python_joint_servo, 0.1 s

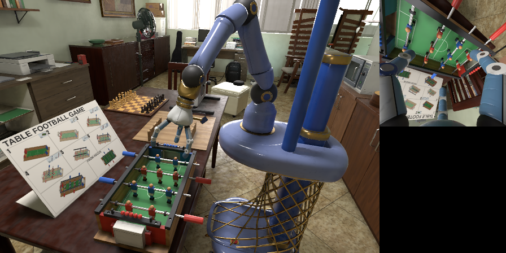R joints -12 19 42 120 -28 29 -20, 360 340 212, 21 23 -95, -8 97 22, 118, tips 0 -67 147, 58 33 147, -58 34 147. Torso joints 538. Base. Camera 133 952 620, 23 -86 -45, -96 -27 3
arm.servo_j([-0.217, 0.329, 0.727, 2.101, -0.486, 0.514, -0.351])
arm.gripper.move(0.118)
arm.move_thumb(0.000, -0.067, 0.147)
arm.move_index(0.058, 0.033, 0.147)
arm.move_middle(-0.058, 0.034, 0.147)
torso.move(0.538)
base.move(0.000, 0.000, 0.000)

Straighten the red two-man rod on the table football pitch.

arm.servo_j([-0.048, 0.251, 0.752, 2.205, -0.426, 0.486, -0.513])
arm.gripper.move(0.119)
arm.move_thumb(0.000, -0.068, 0.147)
